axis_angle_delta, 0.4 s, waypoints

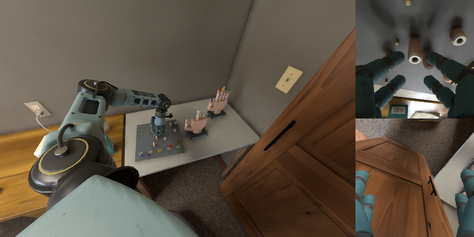R 398 -188 605, 0 0 -100, 0 100 0, 112, tips 19 -66 131, 19 66 131, -19 66 131, -19 -66 131. L 393 452 55, -29 10 -95, -34 -94 0, 26, tips 18 21 131, 19 -21 131, -19 -21 131, -19 21 131. Base. Head 39 46. Camera 116 52 651, 54 44 -72, 63 -78 0

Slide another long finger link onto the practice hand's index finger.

right position: 0.0 0.0 0.0; rotation: 0.79 -0.61 0.02 0.1
left position: 0.0 0.0 -0.2; rotation: -0.19 -0.97 -0.16 0.1; gripper: 1.6; thumb: 0.0 -0.5 0.0; index: 0.0 0.4 0.1; middle: 0.0 0.6 0.0; ring: 0.0 -0.5 0.0
base: 0.0 0.0 0.0
head: -0.1 0.0
